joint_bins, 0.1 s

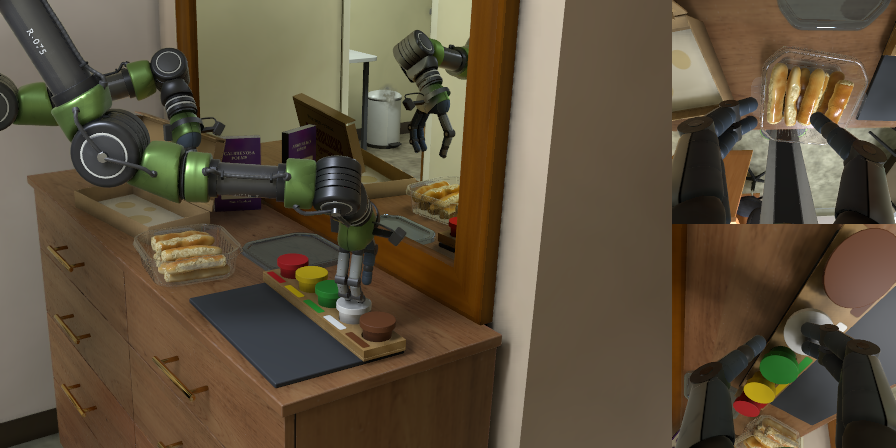R joints 38 20 67 48 -70 104, 575 -486 980, 15 8 -99, -87 -46 -17, 39, tips 0 -29 146, 12 27 146, -12 27 146. L joints -22 14 90 41 -93 107, 503 -33 1052, 0 -4 -100, -19 -98 4, 58, tips 0 38 146, 12 -37 147, -12 -37 147. Torso joints 840. Base. Camera -336 -1530 1588, 60 73 -34, 78 -63 2

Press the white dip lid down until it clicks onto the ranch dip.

128 128 127 128 129 128 82 128 128 128 128 128 128 128 128 128 128 129 127 128 128 128 118 128 128 128 128 128 128 128 128 128 128 128 128 128
